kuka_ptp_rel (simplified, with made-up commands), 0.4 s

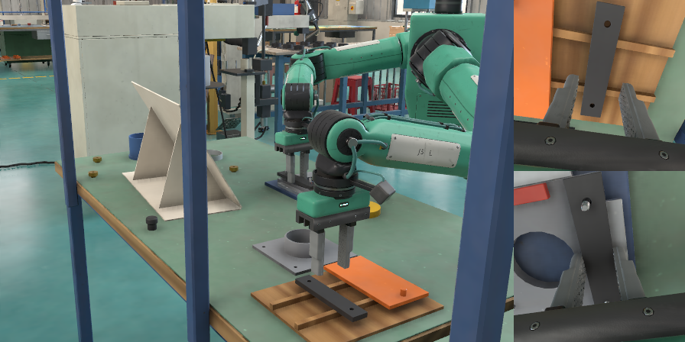R joints 80 -16 -96 83 -98 84 -38, 402 249 824, -2 1 -100, 69 73 -1, 29. L joints -48 61 66 84 69 -101 -78, 238 828 861, 0 0 -100, 70 72 1, 42. Torso joints 574. Base. Camera 139 1688 1262, 24 -93 -28, -97 -25 1

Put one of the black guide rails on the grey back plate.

R: PTP_REL {A1 -0.50, A2 -0.25, A3 -0.65, A4 -0.19, A5 -0.46, A6 -0.41, A7 0.13}
R: GRIP(0.0)
L: PTP_REL {A1 0.01, A2 0.02, A3 -0.02, A4 -0.08, A5 0.01, A6 0.03, A7 -0.06}
